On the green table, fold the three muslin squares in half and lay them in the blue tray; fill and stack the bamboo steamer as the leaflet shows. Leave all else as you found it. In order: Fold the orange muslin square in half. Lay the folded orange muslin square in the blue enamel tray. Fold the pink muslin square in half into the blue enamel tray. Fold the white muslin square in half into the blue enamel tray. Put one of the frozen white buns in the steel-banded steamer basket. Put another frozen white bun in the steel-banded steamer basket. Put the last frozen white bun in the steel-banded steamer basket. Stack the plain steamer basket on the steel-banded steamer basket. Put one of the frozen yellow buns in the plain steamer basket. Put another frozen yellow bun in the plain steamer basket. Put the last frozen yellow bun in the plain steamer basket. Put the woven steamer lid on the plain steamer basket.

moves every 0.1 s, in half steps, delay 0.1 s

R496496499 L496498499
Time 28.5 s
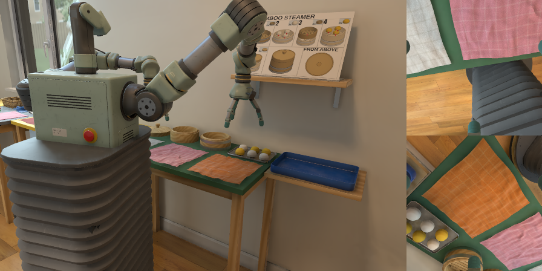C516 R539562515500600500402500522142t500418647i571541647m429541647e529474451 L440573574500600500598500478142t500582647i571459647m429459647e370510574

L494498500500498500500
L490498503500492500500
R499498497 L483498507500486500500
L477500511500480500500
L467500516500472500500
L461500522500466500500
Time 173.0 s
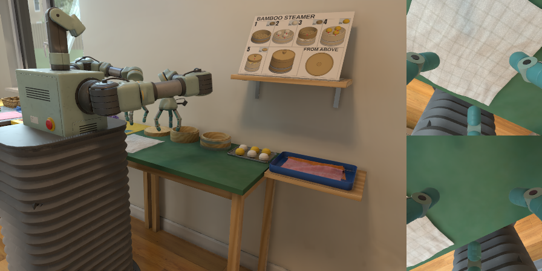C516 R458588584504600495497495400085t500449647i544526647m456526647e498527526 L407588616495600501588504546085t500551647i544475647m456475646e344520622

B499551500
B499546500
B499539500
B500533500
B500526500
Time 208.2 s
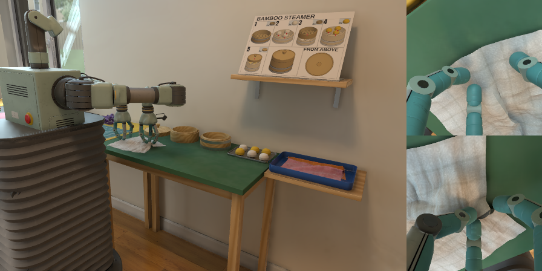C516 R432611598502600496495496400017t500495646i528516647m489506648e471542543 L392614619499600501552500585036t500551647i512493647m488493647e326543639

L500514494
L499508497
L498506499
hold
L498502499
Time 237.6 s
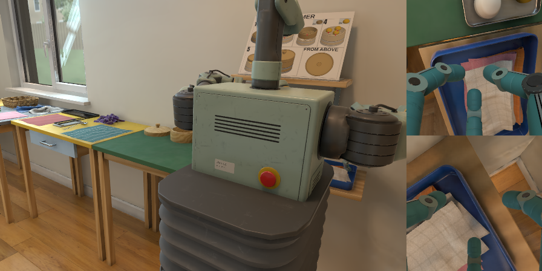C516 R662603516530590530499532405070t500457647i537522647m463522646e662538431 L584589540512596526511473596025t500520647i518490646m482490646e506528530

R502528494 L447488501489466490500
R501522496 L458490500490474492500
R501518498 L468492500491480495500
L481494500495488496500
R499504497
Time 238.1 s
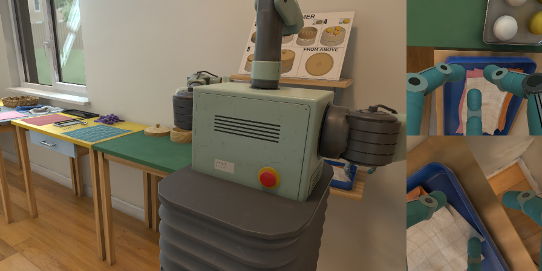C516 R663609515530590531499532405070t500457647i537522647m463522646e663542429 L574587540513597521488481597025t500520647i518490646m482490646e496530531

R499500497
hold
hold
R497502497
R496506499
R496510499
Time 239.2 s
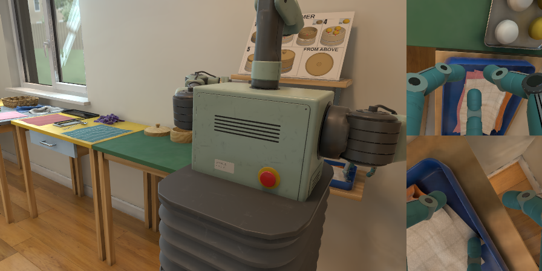C516 R663612515530590531499532405070t500457647i537522647m463522646e662544430 L573587540513597520486482597025t500520647i518490646m482490646e495530531

R498498495
R496498492
R495496490
R494496487
R492496487
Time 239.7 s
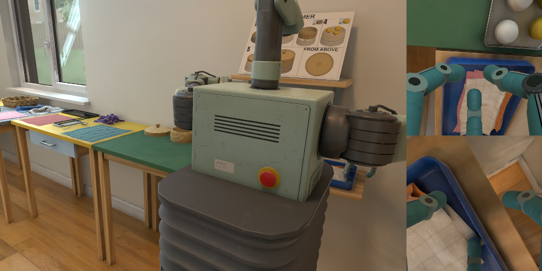C516 R662612514530590531499532405070t500457647i537522647m463521646e663544429 L573587540513597520486482597025t500520647i518490646m482490646e495530531

R491498484
R491498484
R491498484
R492496487
R493496489
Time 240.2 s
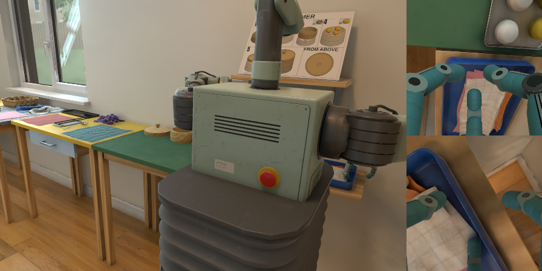C516 R661612512530590531499533405070t500457647i537522647m463521646e664544428 L573587540513597520486482597025t500520647i518490646m482490646e495530531

R494496492
hold
hold
R499498497
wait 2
R498492499
R500488500
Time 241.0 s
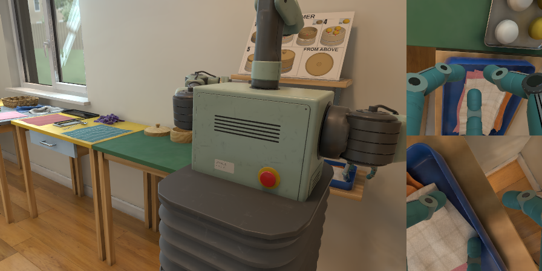C516 R660612510530590531499532405070t500457647i537522647m463521646e664543427 L573587540513597520486482597025t500520647i518490646m482490646e495530531

R502486507
R506488513
R506496515
R507502511
R504508506
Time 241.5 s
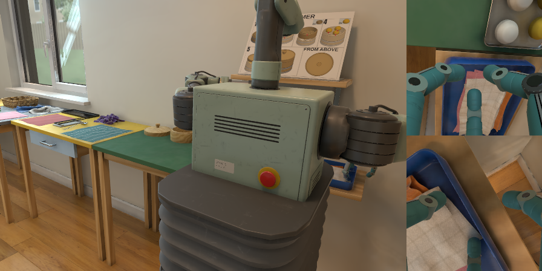C516 R661611512530590531499532405070t500457647i537522647m463521646e664543428 L573587540513597520486482597025t500520647i518490646m482490646e495530531

R502508501
R500506500
hold
R497500497
R494500492
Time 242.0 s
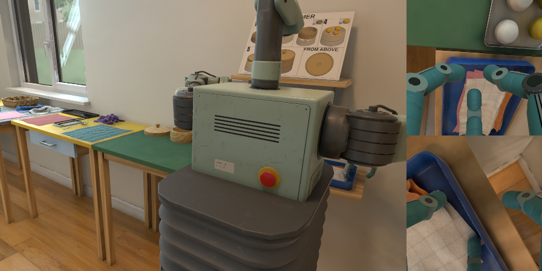C516 R662612513530590531499532405069t500457647i537522647m463521646e663544428 L573587540513597520486482597025t500520647i518490646m482490646e495530531

R493498489
R492498487
R493498485
R491498484m498502501
R491498484
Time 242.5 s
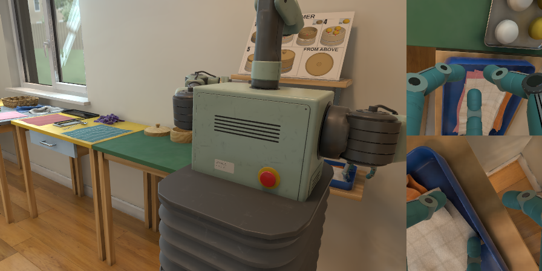C516 R660612512530590531499532405069t500457647i537522647m464520646e664544428 L573587540513597520486482597025t500520647i518490646m482490646e495530531

R491498484
R492498487
R493498489
R494498492m497503501
hold
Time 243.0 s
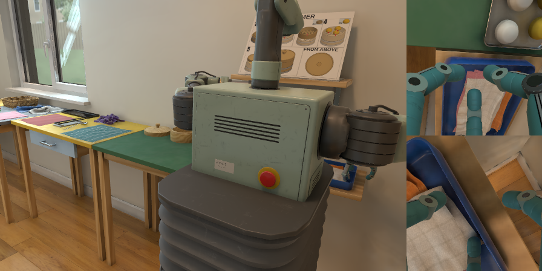C516 R659612509530590531499533405069t500457647i537522647m464521647e665543426 L573587540513597520486482597025t500520647i518490646m482490646e495530531

hold
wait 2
R499496497
R499490497
R497484497m497503500
R492478497
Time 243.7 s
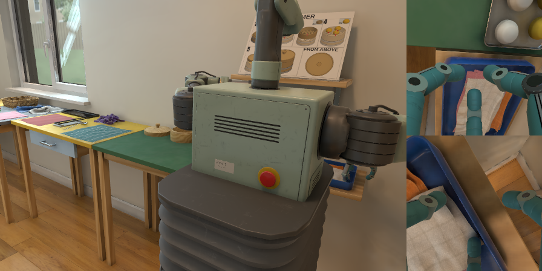C516 R659612509530590531499532405070t500457647i537522647m463522647e665543426 L573587540513597520486482597025t500520647i518490646m482490646e495530531

R485476495m500500499
R475480492m502498500
R468486489m502498500
R466494488
R472500490
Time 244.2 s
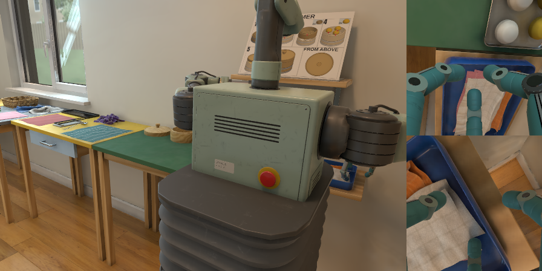C516 R656609508530590531499532405070t500457647i537522647m462522647e665541426 L573587540513597520486482597025t500520647i518490646m482490646e495530531

R482504492
R489504494
hold
hold
hold
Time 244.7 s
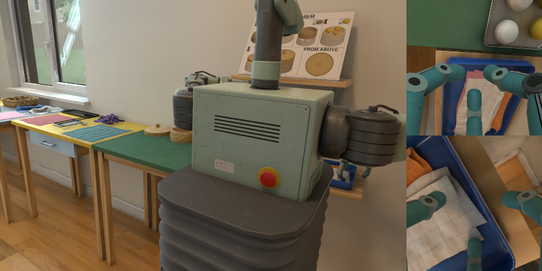C516 R652610506530590531499532405070t500457647i537522647m463522647e665541426 L573587540513597520486482597025t500520647i518490646m482490646e495530531

hold
R501502498
R503508499
R503510499
R503512499
R501508498
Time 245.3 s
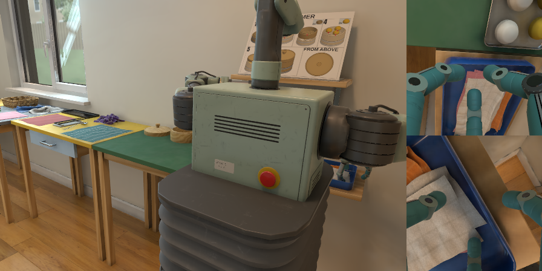C516 R653611506530590531499532405070t500457647i537522647m463522647e665542426 L573587540513597520486482597025t500520647i518490646m482490646e495530531

R499506497
hold
hold
R501500498
R505500498
R509500499
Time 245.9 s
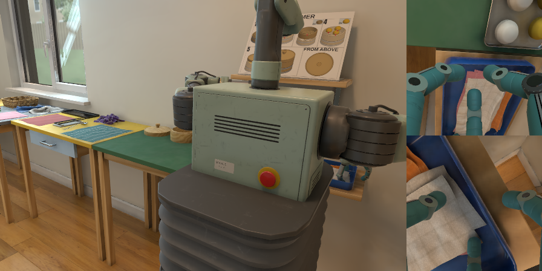C516 R653612506530590531499532405069t500457647i537522647m463521647e664543426 L573587540513597520486482597025t500520647i518490646m482490646e495530531

R511498498
R511498498
R514498496m499501500
R514498496 L499498497
R514498496
